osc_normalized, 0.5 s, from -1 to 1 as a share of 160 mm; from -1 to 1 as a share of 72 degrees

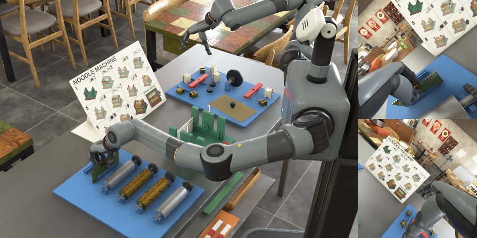R 469 -358 303, 0 0 -100, 94 -34 0, 96, tips 17 -13 122, 29 106 123, 6 107 125, -18 107 121. L 764 101 59, 0 1 -100, -87 50 0, 0, tips 17 -37 123, 24 -53 124, 6 -53 125, -13 -53 121. Base. Camera 374 1322 1172, 8 -80 -59, -100 -10 0

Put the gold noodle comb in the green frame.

[0.000, 0.000, 0.000, 0.000, 0.000, 0.000, -1.00, 0.000, 0.000, 0.000, 0.000, 0.000, 0.000, 0.000, 0.000, 0.000, 0.000, 0.000, 0.000, 0.005, -0.003, 0.139, 0.000, 0.000, 0.000, 1.00, 0.009, -0.033, -0.018, -0.003, 0.020, -0.011, 0.000, 0.014, -0.003, 0.000, 0.010, -0.008, 0.000, 0.000, 0.000]
